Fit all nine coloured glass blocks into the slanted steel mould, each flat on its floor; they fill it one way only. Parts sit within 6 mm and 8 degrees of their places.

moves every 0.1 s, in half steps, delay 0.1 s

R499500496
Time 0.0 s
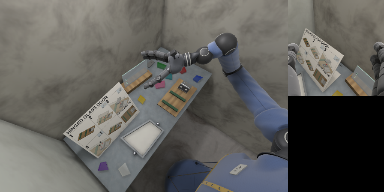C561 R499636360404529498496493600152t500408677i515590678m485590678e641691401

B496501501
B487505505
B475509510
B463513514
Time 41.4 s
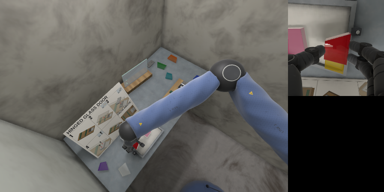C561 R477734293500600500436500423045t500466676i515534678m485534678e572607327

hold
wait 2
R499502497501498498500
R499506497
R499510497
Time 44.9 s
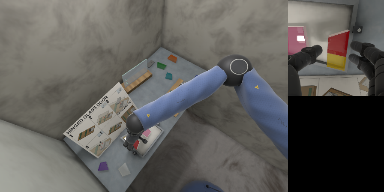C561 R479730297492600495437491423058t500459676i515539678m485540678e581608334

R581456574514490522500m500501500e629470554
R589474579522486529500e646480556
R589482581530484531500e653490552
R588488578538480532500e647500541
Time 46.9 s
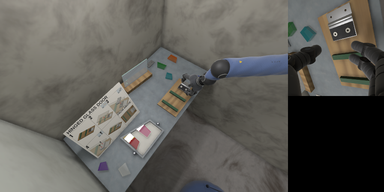C561 R571720391480590537543543420061t500458676i515541678m485541678e693622353

R585510592467474468500
R587518593467478474500
R587526593468484481500e456494511
R579534584475490487500
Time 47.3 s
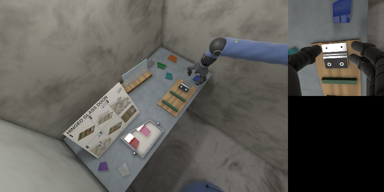C561 R590724411495599511564512424061t500458676i515541678m485541678e691620354

R564538566485494493500
R548544546493498496500
R527540526
R509528510501500498500
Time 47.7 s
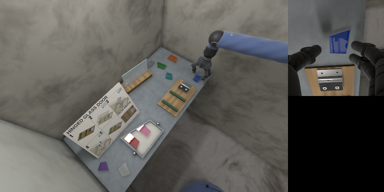C561 R602732424500600500567500426061t500458676i515541678m485541678e684622355

R504512501
hold
hold
hold
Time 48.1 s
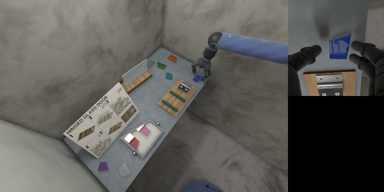C561 R603735425500600500567500426061t500458676i515541678m485541678e683623356

R498508487500502500500t500502500i500499500m500499500
R497516478499504502500t500507499i500494499m500495499
R498524482t500502500i500498500m500498500
R499526491502502501500t500508499i500493499m500493499
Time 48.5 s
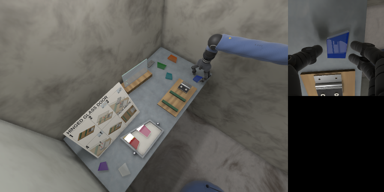C561 R603738422500600500566500425054t500461676i515538677m485538677e684624356

R499522496t500498501i500501501m500501501
R501516498
R501508498
R499502497i500501500
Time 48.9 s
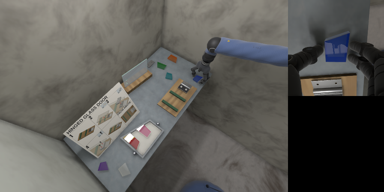C561 R603742422500600500566500424054t500461677i515538678m485538678e685626356

hold
Rt500504500i500495500m500495500
Rt500505500
Rt500505500i500495500m500495500
Rt500505500i500495500m500495500
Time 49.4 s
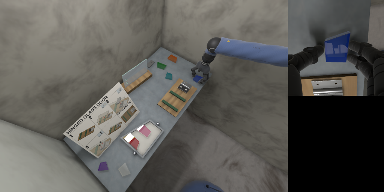C561 R603742422500600500566501424048t500464677i515534678m485535678e685627356

Rt500505500i500495500m500495500
Rt500506499i500495499m500495499
Rt500512496i500491497m500491497
Rt500518494i500486496m500486496
Rm500487496
Rt500518494i500485496m500486496
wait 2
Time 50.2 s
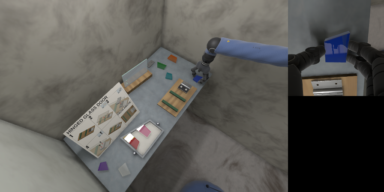C561 R603742422500600500566501424042t500467676i515532678m485532678e685627356

R497474495e499482497
R493446489500498500500
R475420466500496500500
R456412443500492500500
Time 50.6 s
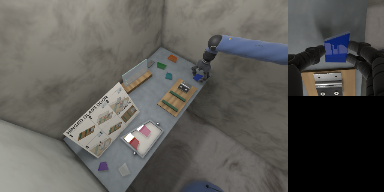C561 R601735420499600500566501425042t500468676i515532678m485532678e685623355

R436420421500486500500
R422438406498480499500e473466499
R416458398499472497500e461468502
R413466395499464497500e457472502
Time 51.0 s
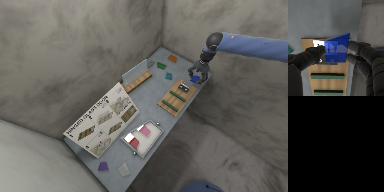C561 R587720403499600501575501434042t500468676i515532678m485532678e684617354

R414474393498458499500e453474503
R414476393498454499500e449470502
R412478392498452499500e436452497
R413482390497452501500e430446493
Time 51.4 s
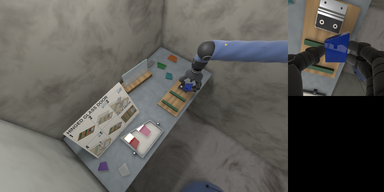C561 R569714381500600501592500460042t500468676i515532678m485532678e675611355

R415492391497454501500e428458495
R414500393499452502500e423476497
R414508393500452500500e417482497
R414512393498452499500e409486495
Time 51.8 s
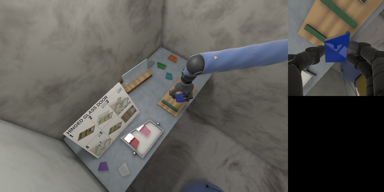C561 R551713359500600501600500494042t500468676i515532678m485532678e659601353

R410512391497452501500e406486491
R412514392497454501500e403490488
R412514392499454502500e400488483
R411516394499452502500e397492480
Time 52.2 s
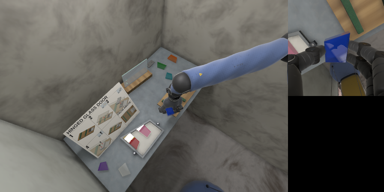C561 R533716336501600500596499528042t500468676i515532678m485532678e638597351

R411516394499452502500e393494474
R413516395499456502500e394496470
R413518395499460502500
R411520394499466502500e391520467
